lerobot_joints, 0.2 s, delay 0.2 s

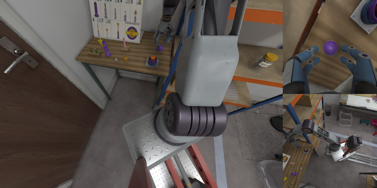R joints 26 39 94 0 47 -115, 841 -266 865, 1 0 -100, 3 100 0, 58, tips 18 -37 146, 18 37 147, -18 37 146, -18 -37 146. Torso joints 361. Base. Head -25 62. Camera 287 163 1313, 42 -20 -88, -42 -91 0
{"j1.pos": 26.2, "j2.pos": 39.4, "j3.pos": 93.6, "j4.pos": 0.2, "j5.pos": 46.7, "j6.pos": -114.6, "grip.pos": 46, "thumb_x.pos": 18.2, "thumb_y.pos": -37.1, "thumb_z.pos": 146.3, "index_x.pos": 18.4, "index_y.pos": 36.9, "index_z.pos": 146.5, "middle_x.pos": -18.4, "middle_y.pos": 36.8, "middle_z.pos": 146.1, "ring_x.pos": -18.4, "ring_y.pos": -37.0, "ring_z.pos": 146.2, "t1.pos": 361.4, "forward.pos": 0.0, "left.pos": 0.0, "turn_left.pos": 0.0, "pan.pos": -25.1, "tilt.pos": 62.0}

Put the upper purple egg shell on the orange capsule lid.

{"j1.pos": 26.0, "j2.pos": 40.5, "j3.pos": 93.5, "j4.pos": 0.1, "j5.pos": 45.5, "j6.pos": -114.2, "grip.pos": 46, "thumb_x.pos": 18.2, "thumb_y.pos": -37.4, "thumb_z.pos": 146.3, "index_x.pos": 18.4, "index_y.pos": 37.3, "index_z.pos": 146.6, "middle_x.pos": -18.4, "middle_y.pos": 37.1, "middle_z.pos": 146.1, "ring_x.pos": -18.4, "ring_y.pos": -37.3, "ring_z.pos": 146.3, "t1.pos": 361.4, "forward.pos": -0.1, "left.pos": 0.1, "turn_left.pos": 0.0, "pan.pos": -25.0, "tilt.pos": 62.0}
